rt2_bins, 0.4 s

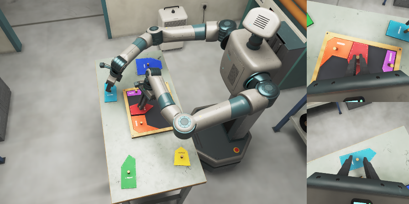R 820 -183 57, 32 -18 -93, -50 -86 0, 44. L 655 1 47, 33 13 -93, 36 -93 0, 13. Base. Camera 758 757 1231, -13 -54 -83, -97 22 1

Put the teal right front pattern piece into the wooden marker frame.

0 128 129 128 128 128 128 168 128 128 128 128 128 128 255 128 128 128
